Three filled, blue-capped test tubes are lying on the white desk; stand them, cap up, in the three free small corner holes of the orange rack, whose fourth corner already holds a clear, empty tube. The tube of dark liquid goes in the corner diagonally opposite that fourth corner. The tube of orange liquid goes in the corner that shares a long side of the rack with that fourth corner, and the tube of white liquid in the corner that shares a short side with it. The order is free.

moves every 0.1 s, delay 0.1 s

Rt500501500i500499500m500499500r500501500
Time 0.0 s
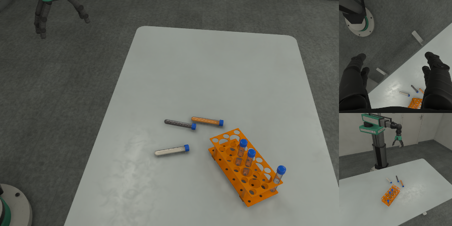C546 R415628471500600500578500562126t518426647i518574647m482574647r482426647e392567462

R504500496500503500500t500509500i500491500m500491500r500509500
R511500490500507500500t500512500i500488500m500488500r500512500
R523500479499514501500t500511500i500489500m500489500r500511500
R537500466499523502500t500508499i500490499m500490499r500510499
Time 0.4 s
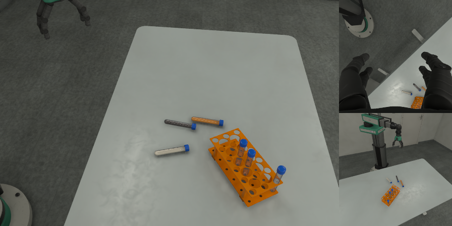C546 R418628468500600500583500556112t518436647i518564647m482564647r482436647e394567460

R545500458498529502500t500506500i500489500m500489500r500511500
R547500456498530501500t500505500i500489500m500489500r500511500
R547500457498530501500t500506500i500488500m500488500r500512500
R547500457497530501500t500507500i500489500m500489500r500511500
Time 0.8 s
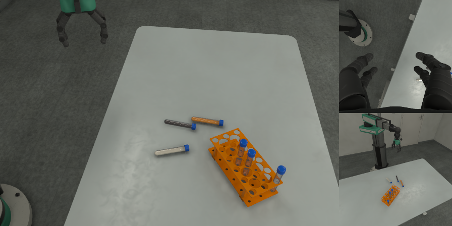C546 R438628450497600498599504516092t518444647i518551647m482551647r482449647e413567448

R547500458497530501500t500508500i500489500m500489500r500511500
R547500458497530501500t500508500i500488500m500488500r500512500
R547500458497531501500t500509500i500488500m500488500r500512500
R548500459497531501500t500509500i500488500m500488500r500512500
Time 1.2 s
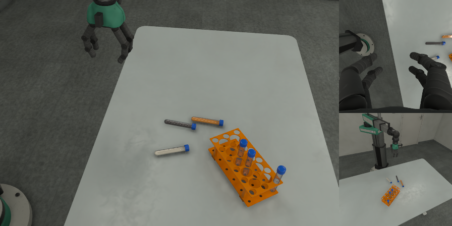C546 R459628432493600497595506470069t518453647i518538647m482538647r482462647e436567433

R548500460497530501500t500509500i500495500m500495500r500505500
R549499460497530502500t500512500i500495500m500495500r500505500
R549499460496531502500t500512500i500496500m500496500r500504500
R550500461496531501500t500502500i500494499m500494499r500506499
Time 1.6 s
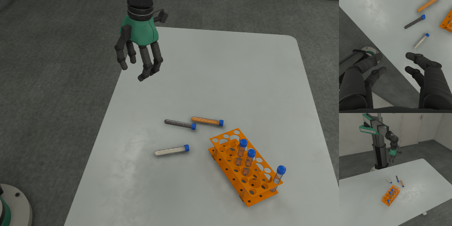C546 R481628414489599497571506429048t518466647i518530647m482530647r482470647e460567417

R549499462496530501500t500510497i500480494m500480494r500520494
R549499462496530501500t500504499i500496499m500496499r500504499
R541500469496525501500t500512498i500488497m500488497r500512497
R527500479497516500500t500499502i500510503m500510503r500490503
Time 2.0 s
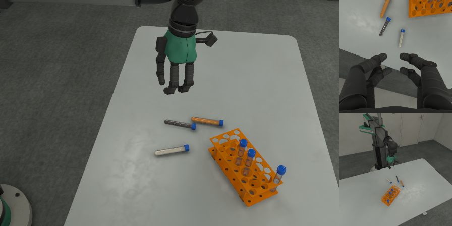C546 R503627397485599497532502405027t518475645i518518644m482518644r482482644e484567402

R513499490499508500500t500498501i500508502m500508502r500492502
R504500496499503500500
R501500499
hold
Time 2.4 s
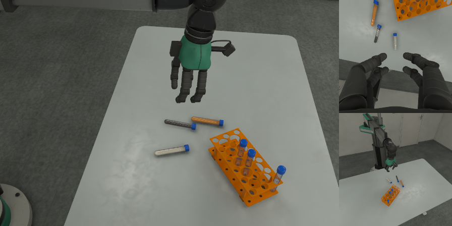C546 R508627393484599497520500402036t518474646i518525646m482525646r482475646e493567397

hold
R500502500
R500506500e500506499
R500512500e500512499
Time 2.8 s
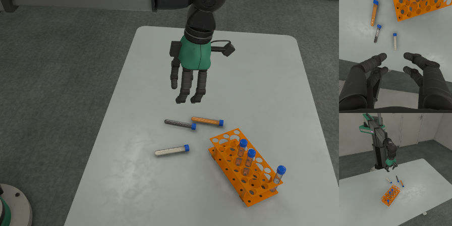C546 R508628393485599496521500402036t518474646i518526646m482526646r482474646e493567397

R500518500e500517499
R500522500e499521499
R500527500e498522499
R500529500e498522499
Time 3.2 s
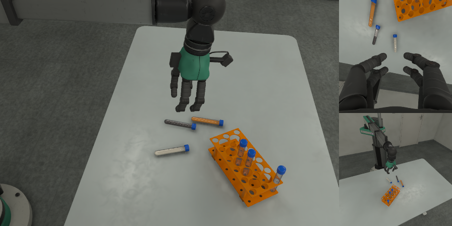C546 R508636393485599496521500402036t518474646i518526646m482526646r482474646e493574397

R500528500e499521499
R500528500e499521499
R500528500e500521499
R500527500e500522499
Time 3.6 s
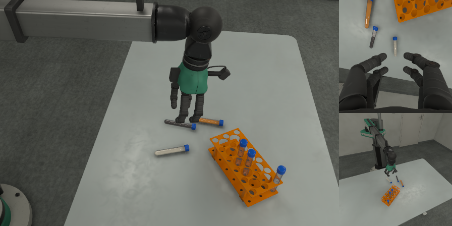C546 R508646393485599497521500402036t518474646i518526646m482526646r482474646e492584397

R500528500e499522499
R500528500e499521499
R500528500e499521499
R500528500e500521499
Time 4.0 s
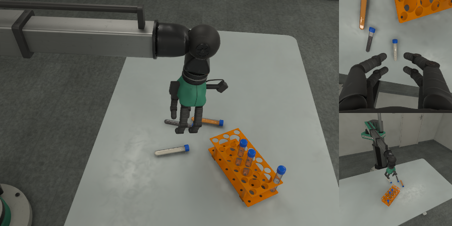C546 R508656393485599497521500402036t518474646i518526646m482526646r482474646e492594397

R500527500e500522499
R500528500e500521499
R500527500e500521499
R500526500e500522500
